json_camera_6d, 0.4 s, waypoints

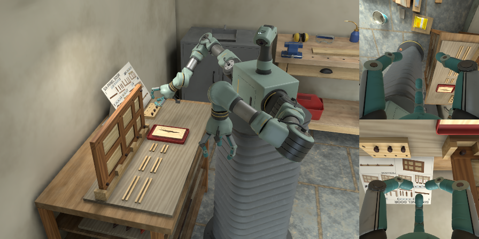R -148 -112 2082, -70 47 54, -56 10 -82, 28, tips 0 -22 132, 19 11 133, -19 11 132. L 141 114 1267, 2 85 53, -94 20 -27, 80, tips 0 48 146, 41 -24 147, -41 -24 147. Base. Camera 2012, -3 -85 -53
{"right": {"position": [-0.148, -0.112, 2.082], "rotation": [0.444, 0.875, -0.196, -0.564, 0.103, -0.820], "gripper": 0.028, "thumb": [0.000, -0.022, 0.132], "index": [0.019, 0.011, 0.133], "middle": [-0.019, 0.011, 0.132]}, "left": {"position": [0.141, 0.114, 1.267], "rotation": [0.332, 0.496, -0.803, -0.943, 0.196, -0.269], "gripper": 0.080, "thumb": [0.000, 0.048, 0.146], "index": [0.041, -0.024, 0.147], "middle": [-0.041, -0.024, 0.147]}, "base": [0.000, 0.000, 0.000]}

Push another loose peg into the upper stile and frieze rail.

{"right": {"position": [-0.149, -0.116, 2.183], "rotation": [0.660, 0.616, -0.431, -0.683, 0.253, -0.685], "gripper": 0.028, "thumb": [0.000, -0.022, 0.132], "index": [0.019, 0.011, 0.133], "middle": [-0.019, 0.011, 0.132]}, "left": {"position": [0.140, 0.114, 1.267], "rotation": [0.332, 0.497, -0.802, -0.943, 0.196, -0.269], "gripper": 0.080, "thumb": [0.000, 0.047, 0.147], "index": [0.042, -0.024, 0.147], "middle": [-0.041, -0.024, 0.147]}, "base": [0.000, 0.000, 0.000]}
